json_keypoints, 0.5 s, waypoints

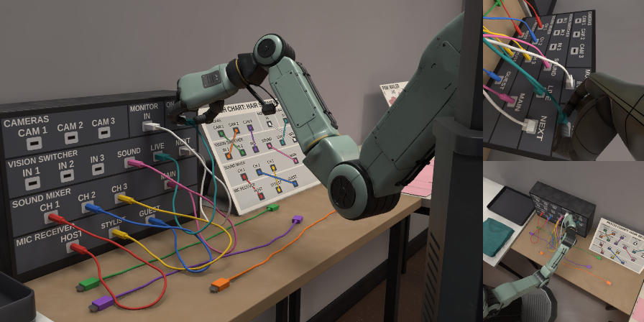R 516 543 1036, 61 47 -64, -55 83 8, 6, tips 22 38 128, 24 73 132, 8 54 75, -13 52 67. Base. Camera -597 243 1205, 96 15 -22, 16 -99 0
{"arm": {"points": [443.0, 487.0, 1113.6, 523.0, 531.9, 1035.2, 508.6, 553.8, 1037.4], "thumb": [22.4, 38.2, 128.4], "index": [23.7, 72.8, 131.6], "middle": [8.1, 54.3, 74.6], "ring": [-13.5, 52.4, 66.7]}, "base": [0.0, 0.0, 0.000]}

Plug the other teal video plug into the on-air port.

{"arm": {"points": [456.7, 475.6, 1113.1, 525.4, 535.3, 1034.3, 511.5, 549.6, 1035.6], "thumb": [23.1, 46.8, 125.3], "index": [25.7, 61.5, 124.7], "middle": [8.1, 54.3, 75.6], "ring": [-13.4, 52.0, 67.0]}, "base": [0.1, 0.0, 0.000]}
